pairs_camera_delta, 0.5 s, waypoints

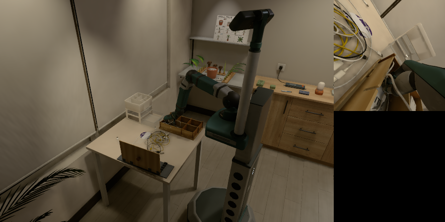R 15 124 2017, 8 70 71, -85 -32 42, 0, tips 15 42 125, 24 46 124, 9 50 127. Base. Camera 1151, 0 -86 -51

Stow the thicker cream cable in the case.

position x=+4 y=+2 z=-2 rotation rx=+0.0 ry=+0.1 rz=+0.1 grip=+22 thumb thumb_x=+1 thumb_y=-17 thumb_z=+0 index index_x=+2 index_y=+22 index_z=+1 middle middle_x=-1 middle_y=+19 middle_z=-1 | base forward=+0 left=+0 turn_left=+0.0
